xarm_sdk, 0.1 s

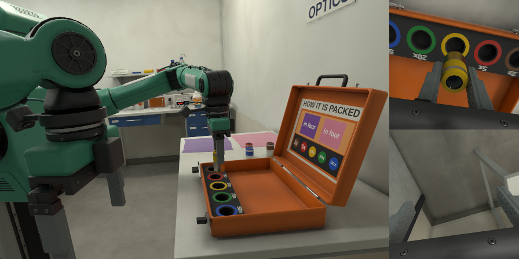R 451 -342 185, 0 0 -100, 0 100 0, 110. L 607 20 135, 0 0 -100, -19 98 0, 31. Base. Camera 622 -571 360, -13 96 -23, 99 12 -7
right.set_servo_cartesian([451.0, -341.6, 184.8, 179.9, -0.1, 180.0])
right.set_gripper_position(850)
left.set_servo_cartesian([606.9, 20.4, 135.2, 180.0, 0.0, -169.2])
left.set_gripper_position(243)
base.move(0.0, 0.0, 0.0)

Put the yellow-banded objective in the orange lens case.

right.set_servo_cartesian([450.8, -341.4, 184.9, 179.9, -0.1, 180.0])
left.set_servo_cartesian([606.0, 20.1, 130.3, 180.0, 0.0, -169.2])
left.set_gripper_position(175)
